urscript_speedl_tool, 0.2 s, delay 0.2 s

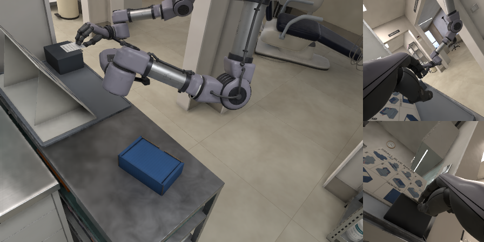R -349 612 1070, -63 47 -63, -33 -89 -33, 2, tips 15 38 125, 21 56 125, 5 55 125, -11 40 66, -27 38 60. L -141 525 779, -15 82 55, 22 57 -79, 43, tips 15 -18 125, 23 -76 125, 5 -76 125, -11 -40 66, -27 -38 59. Base. Camera 697, 10 68 73, 99 -15 0

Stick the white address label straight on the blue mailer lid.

speedl(in_tool([0.000, 0.000, 0.000, 0.00, 0.00, 0.00]), a=5) # right
rq_move(255) # right
set_thumb([0.003, 0.013, -0.012]) # right
set_index([-0.001, 0.004, -0.007]) # right
set_middle([0.000, -0.016, -0.011]) # right
set_ring([0.000, 0.000, -0.011]) # right
set_little([0.000, 0.004, -0.007]) # right
speedl(in_tool([0.000, 0.000, 0.000, 0.00, 0.00, 0.00]), a=5) # left
rq_move(140) # left
set_thumb([0.000, 0.000, 0.000]) # left
set_index([0.000, 0.000, 0.000]) # left
set_middle([0.000, 0.000, 0.000]) # left
set_ring([0.000, 0.000, 0.000]) # left
set_little([0.000, 0.000, 0.000]) # left
set_base([0.000, 0.000, 0.00])
